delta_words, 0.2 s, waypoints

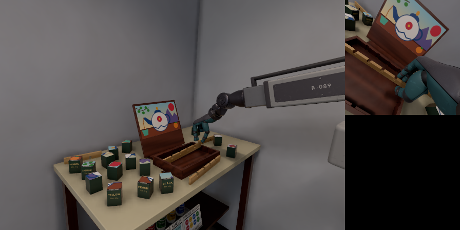R 143 313 876, -3 100 -5, -72 1 69, 21, tips 15 28 122, 25 64 123, 5 64 123, -8 30 71, -18 31 63. Base. Camera 390, 1 22 98, 100 -4 0

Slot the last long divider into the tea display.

R right 32 up 14 away 7 tipaway 0 close 3t500503500i499500500m500501500r500501503l500500505 B500500500
